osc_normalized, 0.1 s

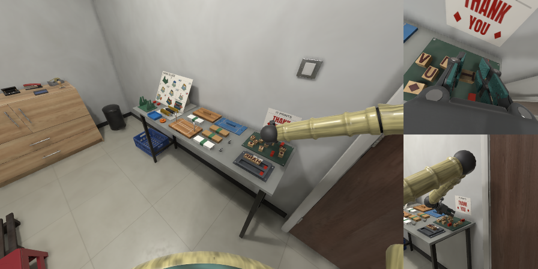R 806 -449 86, 61 -50 -61, -61 -79 3, 32. Base. Camera 136 -3 640, 79 -2 -61, -2 -100 0

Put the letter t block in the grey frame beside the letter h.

[-0.039, 0.026, 0.007, -0.011, 0.007, 0.113, 0.60, 0.000, 0.000, 0.000]
